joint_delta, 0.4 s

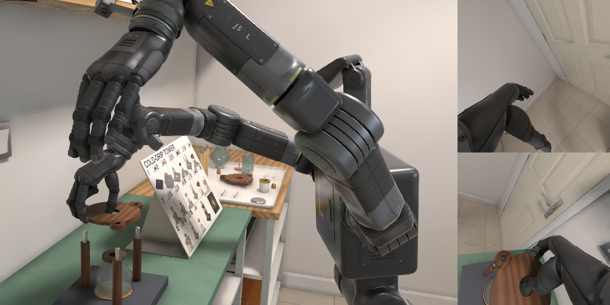R joints 115 1 -93 56 92 -61 22, 628 106 220, 2 1 -100, 80 60 2, 38, tips 13 20 124, 23 73 125, 6 73 125, -11 43 56, -22 41 51. L joints 150 40 -110 51 74 -109 54, 520 482 467, 0 0 -100, -47 -88 0, 96, tips 15 12 123, 21 -106 124, 4 -106 125, -13 -107 122, -28 -104 102. Torso joints 201. Base. Camera 404 1067 597, -5 -97 -23, -100 4 6

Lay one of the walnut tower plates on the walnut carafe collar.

R474509474532478538527486t502524494i499487497m499488496r500500500l501499501 L499502500502500501501500 B500500500
